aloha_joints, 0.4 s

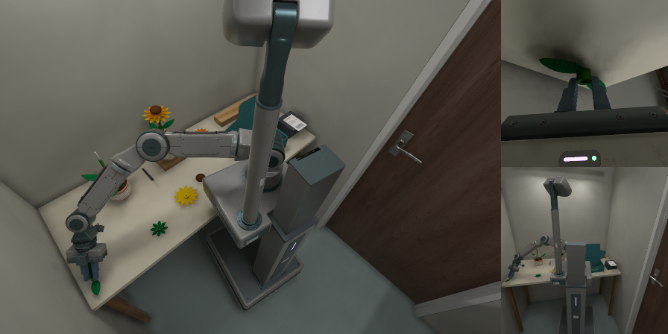R joints -60 80 39 60 -1 39 95, 81 705 28, -54 29 -79, -48 -88 0, 20. Torso joints 601. Base. Camera -379 415 1019, 48 -38 -79, -54 -84 8
[-1.040, 1.400, 0.679, 1.043, -0.015, 0.684, 1.663, 0.19, 0.601, 0.000, 0.000, 0.000]

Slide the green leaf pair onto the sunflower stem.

[-0.944, 1.207, 0.660, 1.313, 0.025, 0.471, 1.866, 0.09, 0.601, 0.000, 0.000, 0.000]
